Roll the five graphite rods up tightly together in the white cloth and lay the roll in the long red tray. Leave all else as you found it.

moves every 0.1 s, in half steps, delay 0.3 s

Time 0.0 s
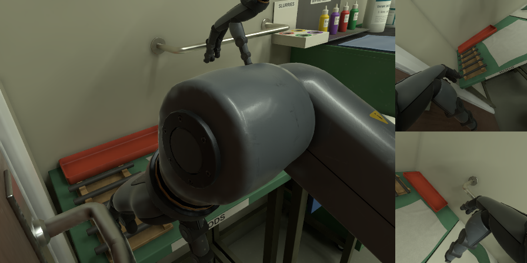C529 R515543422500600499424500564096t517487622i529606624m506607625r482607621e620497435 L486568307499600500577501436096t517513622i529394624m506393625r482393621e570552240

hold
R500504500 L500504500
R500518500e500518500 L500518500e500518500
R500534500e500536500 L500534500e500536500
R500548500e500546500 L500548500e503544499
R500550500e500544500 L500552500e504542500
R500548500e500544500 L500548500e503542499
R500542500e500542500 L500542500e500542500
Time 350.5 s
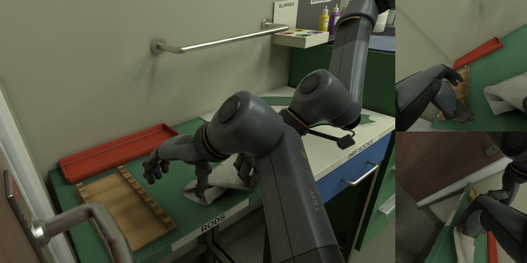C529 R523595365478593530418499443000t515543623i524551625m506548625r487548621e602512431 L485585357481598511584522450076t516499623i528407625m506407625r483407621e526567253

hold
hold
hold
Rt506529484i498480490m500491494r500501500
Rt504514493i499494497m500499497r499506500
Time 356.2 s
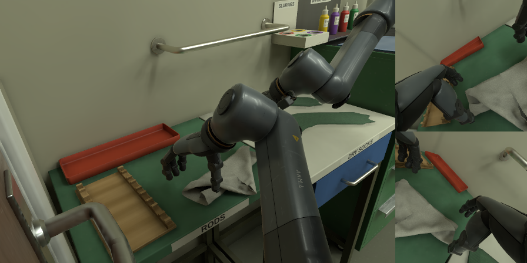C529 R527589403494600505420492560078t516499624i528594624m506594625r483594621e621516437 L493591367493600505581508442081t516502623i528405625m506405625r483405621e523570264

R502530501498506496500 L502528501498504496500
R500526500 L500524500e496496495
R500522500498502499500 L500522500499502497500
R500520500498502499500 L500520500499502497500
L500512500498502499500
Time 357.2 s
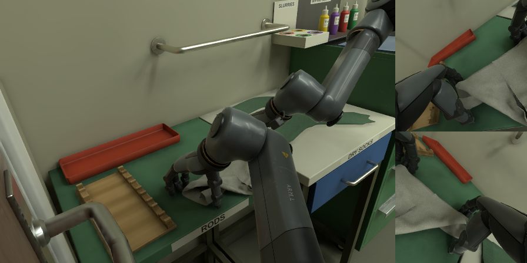C529 R527602403498600501425498566078t516499624i528594624m506594625r483594621e617522435 L493602367498600501577502437082t517503623i528405625m506404624r483405621e523570262

R500502500t501509501i500494501m500498500r500499500 Lt500498500
Rt500502500i500499500m500498500r500498500 Lt500497500i500502500m500503500r500501500
Rt500503500i500499500m500499500 Lt500493501i500503500m500502500r500502500
R499504502t500510500i500496500m500497500r501494500 Lt500488501i500506500m500503500
R499504502t501516500i499491500m500495500 Lt500487501i500506500m500504500
Rt500499500i500502500m500499500r500501500 Lt500491501i500503501
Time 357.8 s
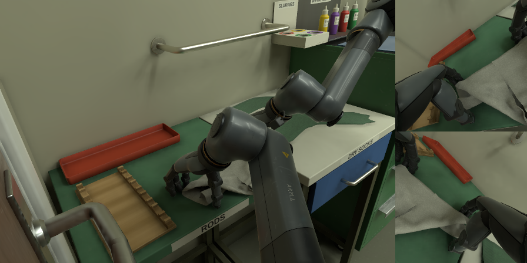C529 R527601403498600501425498566072t517502624i527590625m506592625r483592621e617522435 L493602367498600501577502437080t517502623i528406625m506405624r483406621e523570262

Lt500503500i500496500m500500501
Rt500491500 Lt501505500
Rt500493499m500501500 Lm500499500
Rt500498500i500501500m500499500r500496500 Lt500498500i500502500m500501500r500505500
Rt500507500i500497500m500498500r500498500 Lt500489501i500506501m500502500r501507500
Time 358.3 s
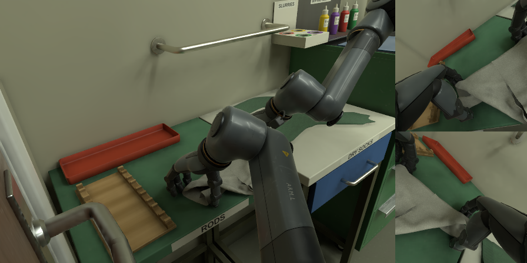C529 R527601403498600501425498566066t517507624i527589625m506590625r484590621e617522435 L493602367499600501577501437071t516496624i527411625m506408624r483407621e523570262

Rt501518500i499492500m500495499 Lt501481500i499511501m500505500
Rt501527498i499487500m500493499r500497500 Lt501476499i499511500m500506500
Ri499489500m500493500r500495500 Lt501481499m500505500r500502500
Rt500488500i501506500m500503501r500501500 Lt501491499i500505499m500506500r501506500
Rt500477500 Lt500500499m500507500r501511500
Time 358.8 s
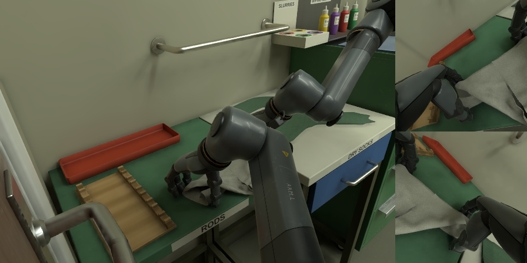C529 R527601403498600501425498566065t516506624i527587625m506588625r484588621e617522435 L493602367499600501577501437066t516495624i527414625m506411625r484413621e523570262

Rt500473500m500505500 Lt500503500i500501500r501511500
Rt500481498
Rt500488499 Lm500502500r500504499
Rt500504501i500497500m500498500r500497500 Lt500502500i500499500m500501500r500501500
Rt500508501 Lt500506500i500496500m500497500r499494500
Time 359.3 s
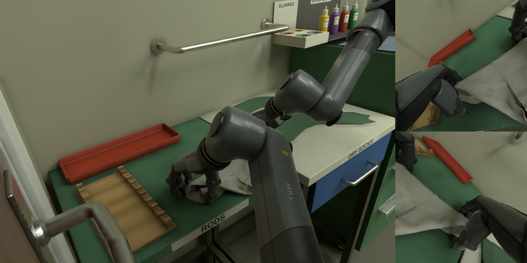C529 R527601403498600501425498566066t517505624i527588625m506588625r484588621e617522435 L493602367499600501577501437045t517482623i526422625m506420625r485424621e523570262

Rt500508501 Lt500510500i501492500m500492500r499488500
Rt500507501 Lt500511500i501492500m500492500r499487500
Rt500506501 Lt500510500
Rt500506500 Lt500509500
Rt500505500 Lt500507500m500498500
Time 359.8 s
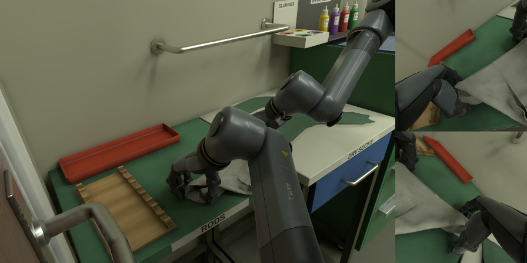C529 R527602403498600501425498566070t517500623i527586625m506587625r484586621e617522435 L493602367499600501577502437051t517485623i527418625m506418625r485421621e523570263

Rt500505500
Rt501506501i500499500m500498500r500498500 Lm500498500
Rt501519500i499492499m500494499r500495500
Rt502530498i499486499m500491499
Ri499487499m500492499r500495500 Lt500501500
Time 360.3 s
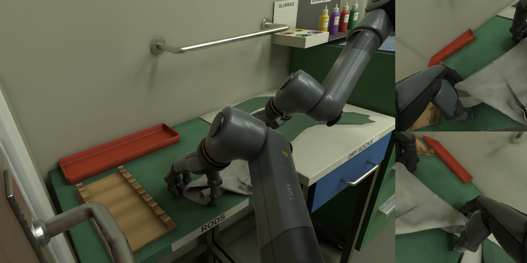C529 R527602403499600501424498566067t516503623i527586625m506586625r484586621e617522435 L493602367499600501577502437067t517496623i527413625m506413624r484413621e523570262

Rt500494499i500505500m500503500r500502500 Lt500497500i500502500m500502500r500502500
Rt499481501m500505501 Lt500493501i500503500r500505500
Rt499477501m500505501r500503500 Lt501482500i499508500m500504500
Rt499483500 Lt501472497i499513499m500507499r500504500
Rt500489499 Lt501474497i499511499m500507499r500503500
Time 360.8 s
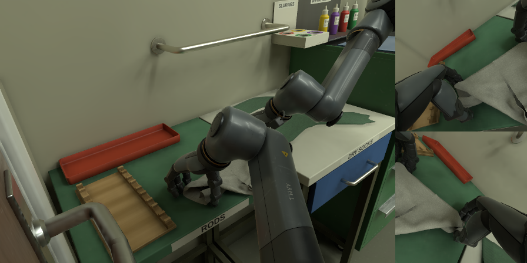C529 R527602403498600501425498566040t518523623i526577625m506580624r484582621e617522435 L493602367499600501577502437067t517496623i527414625m506413624r484414621e523570262

L497506501t500507500i501494500m500499500r500498500
Rt500498500 Lt499519502i501489501m500496501
Rt500500501 Lt499520502i501488501
Rt500502501 Lt499515500i500497500
Rt500503500 Lt500511500
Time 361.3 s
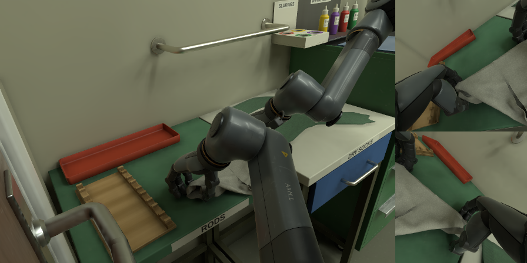C529 R527602403498600501425498566064t517503623i527583625m506583625r484583621e617522435 L493602367499600501577502437048t517481623i527418625m506417624r484417621e523570262

R499500502t500504500 L500500500t500509499
R499500502t501505500 Li500501500
Rt501505500 Lt500500499
Rt500505500 Lt500495501
Lt500494501
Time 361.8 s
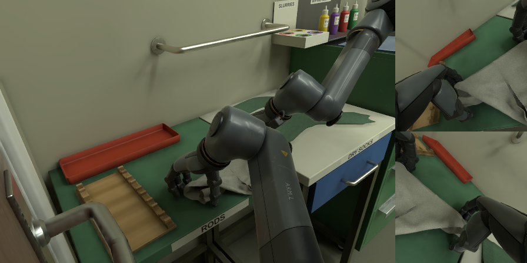C529 R527602403499600501425498566061t517506623i527583625m506583625r484583621e617522435 L493602367499600501577501437065t517497623i527415625m506415625r484416621e523570263

Rt500505500i500495500m500495500r500495500 Lt500495501i500504500m500505500r500504500
R501502498t500506500 L499502502t500496500
Ri500495500m500495500r500495500 L501502503t500496500i500505500m500505500r500505500
Rt500505500i500495500m500495500r500495500 Lt500496500i500505500m500505500r500505500
Rt500505500i500495500m500495500r500495500 Lt500496500i500505500m500505500r500505500
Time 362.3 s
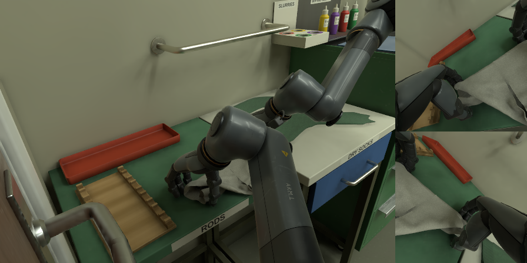C529 R527601403498600501425498566051t517512623i526579625m506580625r484580621e617522435 L493602367499600501577502437057t517492624i527419625m506419625r484419621e523570263

Ri500495500m500495500r500495500 Lt501495500i499505500m500505500r500505500
Rt500505500i500495500m500495500r500494500 Li499506500m500505500r500505500
Rt500505500i500496500m500495500r500494500 Lt500495500i499506500m500505500r501506500
Ri500495500m500495500r500494500 Lt500495500i499506500m500505500r501506500
Rt501505500i500495500m500495500r501494500 Lt500494500i499506500m500505500r501506500
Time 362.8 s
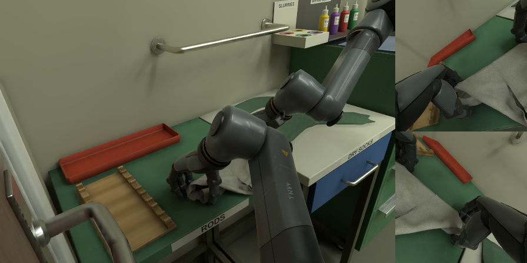C529 R527601403498600501425498566041t516516623i526573625m506573625r485573621e617522435 L493602367499600501577502437047t516489624i526425625m506426625r485425621e523570263

Rt501505500i500495500m500494500r501494500 Lt500494500i499506500m500505500r501506500
Rt501506500i500495500m500494500r501494500 Lt500494500i499506500m500505500r501506500
Rt500506500i500495500m500494500r501494500 Lt500494500i499507500m500505500r501506500
Rt500506500i500495500m500494500r501494500 Lt500493500i499507500m500505500r501506500
Rt500506500i500495500m500494500r501494500 Lt501493500i499507500m500505500r501506500
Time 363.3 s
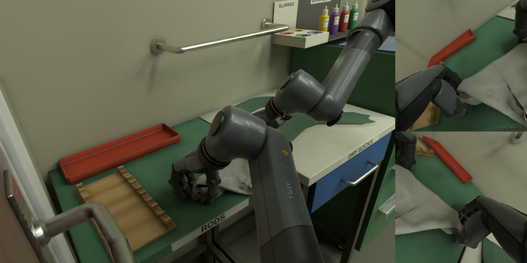C529 R527601403498600501425498566028t517520624i525566625m506565625r486564621e617522435 L493602367499600501577502437033t516483624i525434625m506433625r486435621e523570263

Rt500507500i499495500m500494500r501494500 Lt501493500i499507499m500505500r501506500
Rt500507500i499494500m500494500r501494499 Lt500492500i499508499m500505500r501506499
Rt500508500i499494500m500494500r501494499 Lt500492500i499507500m500505500r501506499
Rt500508499i499494499m500494499r501494500 Lt500492499i499506499m500506499r501506500
Rt501508499i499493499m500494499 Lt500491500i500506499m500506500
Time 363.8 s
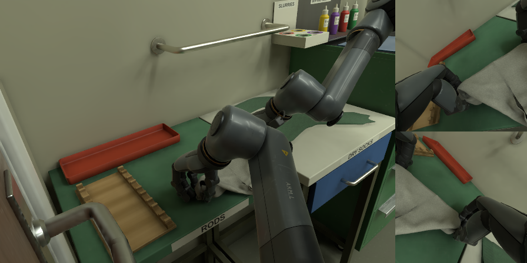C529 R527601403498600501425498566013t516527624i525559625m506556625r487554621e617522435 L493601367499600501577502437017t517476624i524444625m506441625r487444621e523570263

Rt501508499i499494499 Lt500492500m500505500r500504500
Ri499494499 Lt501492499m500505500
Rt501508498 Lt501490499m500504500
Rt503522492i499487495m500493496 Lt501490499
Rt505534485i498480491m500489494 Lt501493499i500501500m500501500
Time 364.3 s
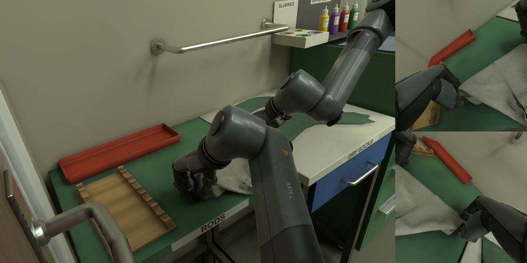C529 R527601403498600501425498566001t516534624i524553625m506549625r487547621e617522435 L493601367499600501577502437001t516468625i524451624m506450625r487452621e523570263

Rt506537481i498477489m500488493 Lt502482494i499509497m500505498
Lt504470487i499518492m500508495
Rt506536482 Lt506461479i498524488m500511493
Lt507462480
Rt506536482
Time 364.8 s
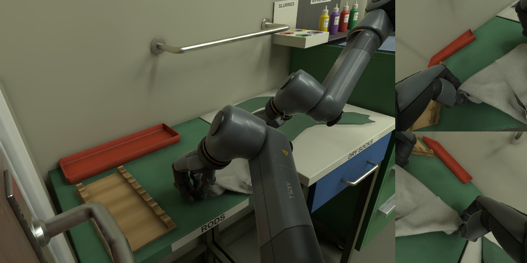C529 R527601403498600501425498566000t516536624i524551625m506549625r487547621e617522435 L493601367499600501577502437000t515463624i524448625m506453625r487453621e523570263

Lt508464481
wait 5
R500500500 L500500500
R500498500 L500496500
R499494502 L499494502
R498490499 L499492502
R498490499 L502490501
R498490499 L502488501
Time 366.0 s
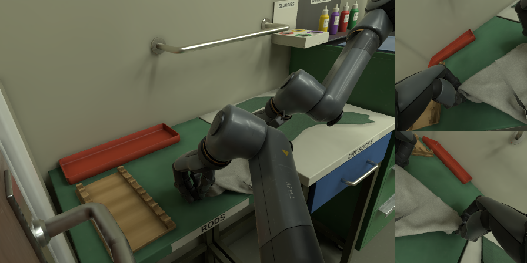C529 R527601403498600501425498566000t515536624i524551625m506549625r487547621e618522435 L493601367499600501577502437000t514460623i524448625m506454624r487453621e523570263

R498488499 L502488501
R498488499 L502488501
R499488497 L502488501
R499488497 L502488501
R500492500
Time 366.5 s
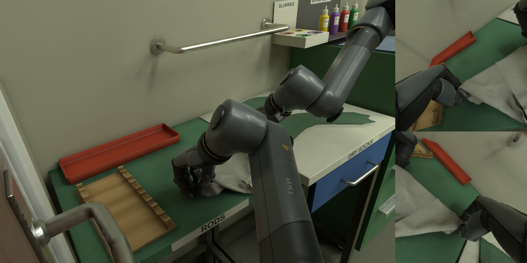C529 R527598403498600501425498566000t515537624i524551625m506549625r487547621e617521435 L493598368498600501577502437000t514460623i524448625m506454624r487453621e522570264

hold
hold
hold
hold
L499498497
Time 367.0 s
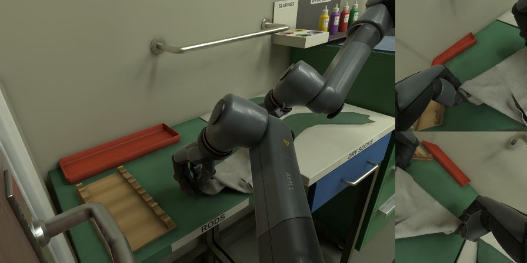C529 R526596402498600501425498566000t515537624i524551625m506549625r487547621e618520436 L494597368499600501577502437000t514460623i524448625m506454624r487453621e522570264

R502498501
R503498502 L498498499
L498498499
R502498501 L497498498
R502498501 L498498496
R503498502
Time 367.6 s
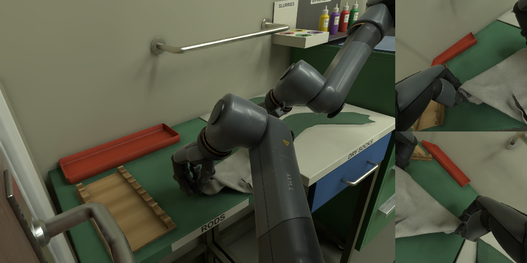C529 R527596403498600502425498566000t515537624i524551625m506549625r487547621e618520436 L493596368499600501577502437000t514460623i524448625m506454624r487453621e522570264

L499498497
hold
hold
hold
L500498500
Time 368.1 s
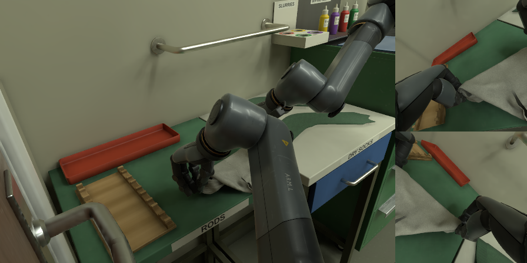C529 R527596403498600502425498566000t515537624i524551625m506549625r487547621e619520436 L493596367499600501577502437000t514460623i524448625m506454624r487453621e522569263

hold
hold
hold
hold
hold
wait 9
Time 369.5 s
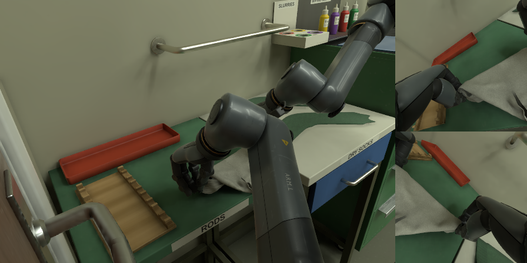C529 R527596403498600501425498566000t515537624i524551625m506549625r487547621e619520436 L493596367499600501577502437000t514460623i524448625m506454624r487453621e522569264

hold
hold
hold
hold
hold
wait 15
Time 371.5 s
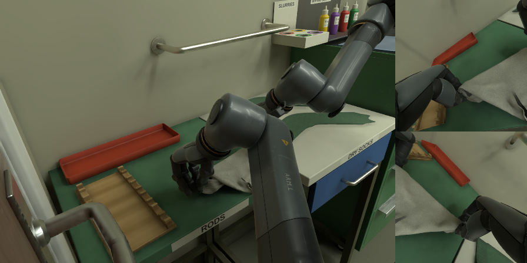C529 R527596403498600501425498566000t515537624i524551625m506549625r487547621e619520436 L493596367499600501577502437000t514460623i524448625m506454624r487453621e522569263

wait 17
R502496501 L498498499
L498496499
R502494501 L499494497
R503494502 L499494497
R503494502 L498494496
R501494503 L498494499
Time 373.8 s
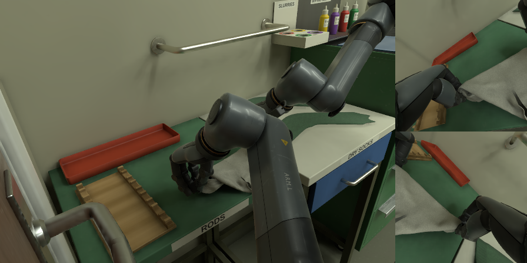C529 R527596403498600501425498566000t515537624i524551625m506549625r487547621e619519436 L493596367499600501577502437000t514460623i524448625m506454624r487453621e522569263

hold
L500498500
hold
hold
hold
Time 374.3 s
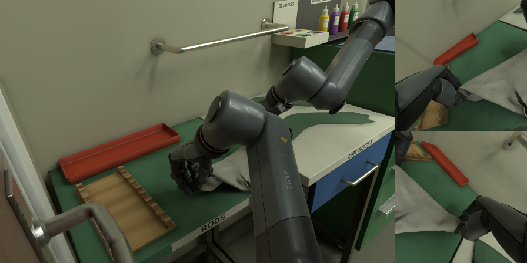C529 R528595404498600501425498566000t515537624i524551625m506549625r487547621e619519436 L492595367498600501577502437000t514460623i524448625m506454624r487453621e521569263

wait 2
R498482503 L496482502
R493468507e498474503 L493468507
R492462509 L492462509
R492466509 L489466510
R491468511 L489468510
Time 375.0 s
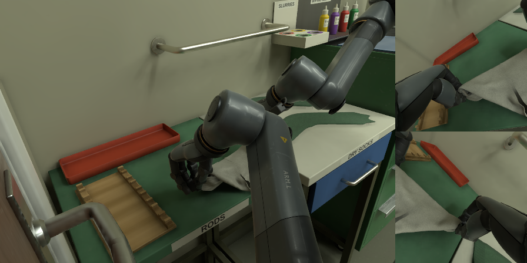C529 R527592404498600502425498566000t515537624i524551625m506549625r487547621e619516437 L492592367499600501578502437000t514460623i524448625m506454624r487453621e520569265

R490472513 L488470512
R488472512 L488472512
R488474512 L488474512
R487476513 L490476513
R487478513 L487478513
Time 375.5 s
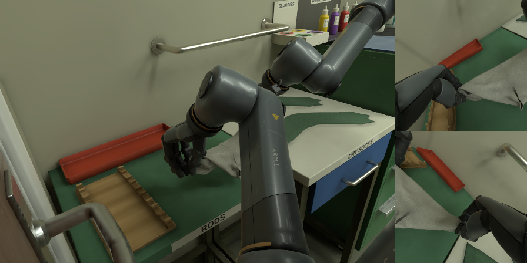C529 R525585407498600502425498566000t515537624i524551625m506549625r487547621e620512437 L489585370499600501577502437000t514460623i524448625m506454624r487453621e517568269

R487480513 L487480513
R490484513 L487482513e483492513
R493488507
R498494503
R500498500
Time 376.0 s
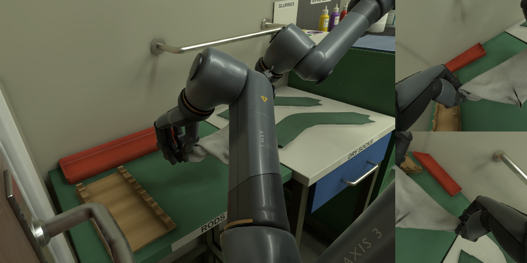C529 R521579410498600502425498566000t515537624i524551625m506549625r487547621e619509437 L486579373499600501577502437000t514460623i524448625m506454624r487453621e514567274

L500498500
hold
hold
hold
R497498505506502506500 L497498505507502507500
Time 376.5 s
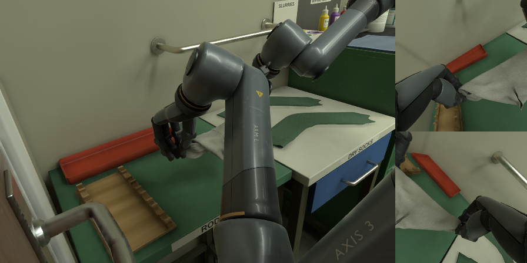C529 R520577411498600502425498566000t515537624i524551625m506549625r487547621e619508437 L485578374498600501578502437000t514460623i524448625m506454624r487453621e512566276

R495498511512502515500 L492498514515502514500
R494498513516502517500e504508500 L491498515517502518500
R494498513516502517500 L490498517516502517500
R493496515517502518500 L490498517516502517500
R493498515517502518500 L488498516517502518500
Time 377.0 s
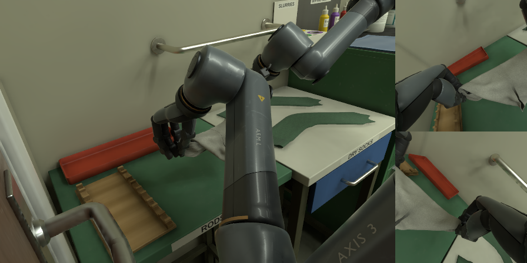C529 R519577413493600506425491566000t515537624i524551625m506549625r487547621e619510437 L484578376494600506577509436000t514460623i524448625m506454624r487453621e513567274

R494500513516502517500 L489498514518502516500
R493500512516502517500 L491498515518502516500
R492498514517502518500 L490498517517502518500
R493498515517502518500e495512497 L487498518517500518500
R494498513516502517500 L488500516517500515500
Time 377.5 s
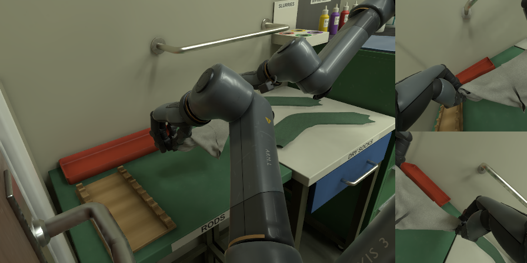C529 R517577417477595522430468564000t515537623i524551625m506549625r487547621e620515437 L480577381478595523572532438000t514460623i524448625m506454624r487453621e516568270

R494498513516502517500 L490500517517502515500
R493500512517502515500 L490498517517502518500
R493500515518504516500 L489498514517502518500
R493500515517504518500 L488500516518502516500
R493500512516502517500 L488500516518502516500
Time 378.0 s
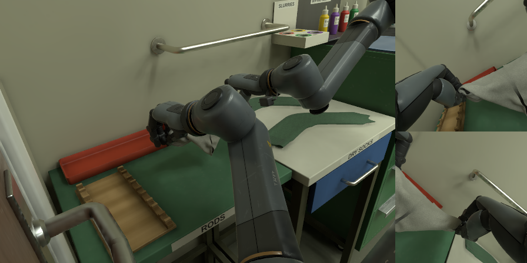C529 R514576421463586536438448559000t515537623i524551625m506549625r487547621e619519436 L476576387464586537565552444000t514460623i524448625m506454624r487453621e521570269

R492500514517502515500 L490500517516504517500
R493498512517502515500e487510494 L491498515514504516500
R498500508 L494498510510502511500
R500498504504500505500
hold
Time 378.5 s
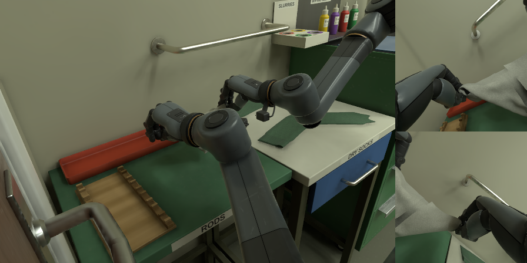C529 R512576425454574549448433553000t515537623i524551625m506549625r487547621e617523435 L473576391454574549555567451000t514460623i524448625m506454624r487453621e525573269

R501498498500500500500
R501500498
hold
hold
hold
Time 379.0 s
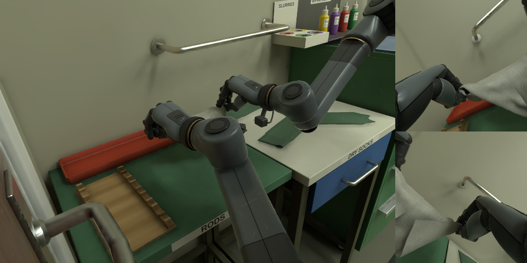C529 R511576426450570552451428550000t515537623i524551625m506549625r487547621e616524434 L472576393451570552552572453000t514460623i524448625m506454624r487453621e527574270

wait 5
R500498500509500508500 L498496499510500506500e511506497
R500498500517500515500 L497496501519500514500
R500500500520502517500 L497498501520500517500
R501498503520502517500 L499500502519500519500
R501498503521500520500e483516490 L499500502519502519500
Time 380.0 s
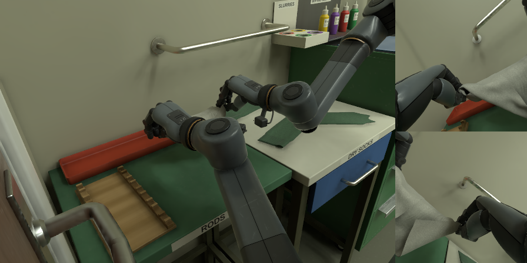C529 R511575426449567554453426548000t515537623i524551625m506549625r487547621e616524434 L472575393450567554550574455000t514460623i524448625m506454624r487453621e528574270

R502500501519500519500 L499500502519502519500
R500500500513500510500 L499498502512502512500
R500500500
L500496500502500501500
hold
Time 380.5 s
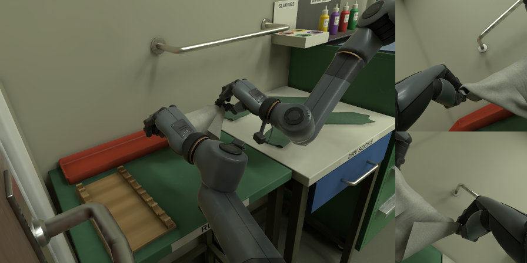C529 R510575427440546565468411533000t515537623i524551625m506549625r487547621e612530431 L471575394440546565536589470000t514460623i524448625m506454624r487453621e529575269

hold
hold
R492502516493502496500 L490502517494502494500
R485506528487504490500 L479506534488502488500
R486512531485506486500 L480510537486502484500
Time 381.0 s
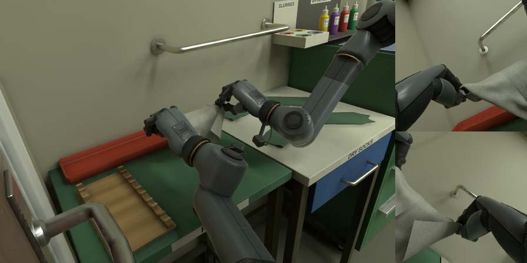C529 R510575427439545565468411532000t515537623i524551625m506549625r487547621e612530431 L471575394440545566535589471000t514460623i524448625m506454624r487453621e529574269

R489516522485504486500 L487516525486502484500
R496518510484502488500 L495518509485502486500
R501520498486500489500e502492504 L501522498487502487500
R506524494487500487500 L504524493487500487500
R505524491488500488500 L505524491487498490500
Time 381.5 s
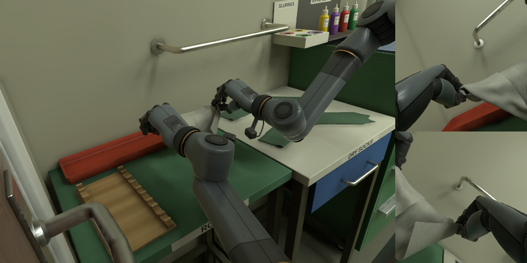C529 R507578433446557562461418542000t515537623i524551625m506549625r487547621e613529432 L467578401446557562543582462000t514460623i524448625m506454624r487453621e531577278

R511520486491500492500 L511522486491498492500
R517516475491500495500 L517518475493498493500
R525514466494500494500 L524514465494498494500
R528512461496500495500e504508498 L527514460494498494500
R527514460494500494500e504508498 L527514460495498492500
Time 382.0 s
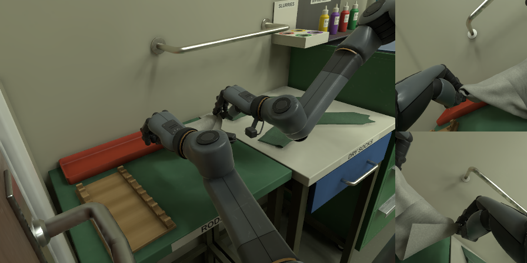C529 R509584431452569555454428551000t515537623i524551625m506549625r487547621e613529432 L469584399453569555551572454000t514460623i524448625m506454624r487453621e532577277

R527516460493500496500e504510498 L526516462495498492500
R526518462493500496500e502512497 L526518462495498492500
R525518464494500494500e503514495 L526518462494498494500
R523518467494500494500e503512495 L524518465496498495500
R523518470494500494500e503512495 L522518469496498495500
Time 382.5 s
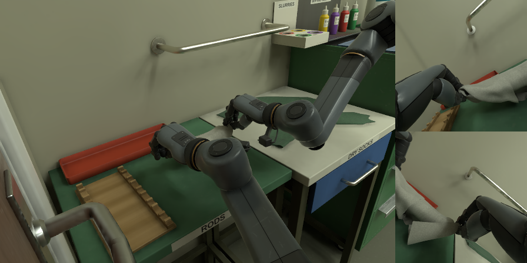C529 R517589420456575550450433555000t515537623i524551625m506549625r487547621e615532432 L476589388457575550557566451000t514460623i524448625m506454624r487453621e537577266

R519520472494500494500e502512497 L520520470495496492500
R516520477494498494500e502510497 L518520474495496492500
R511512486 L512512484
hold
L500500500
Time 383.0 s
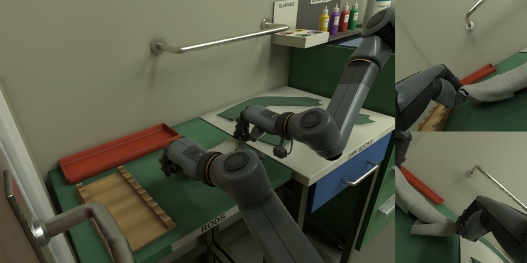C529 R522594412460579546447439558000t515537623i524551625m506549625r487547621e616535431 L482594380460579547561561450000t514460623i524448625m506454624r487453621e541576260

hold
R500500500
hold
hold
hold
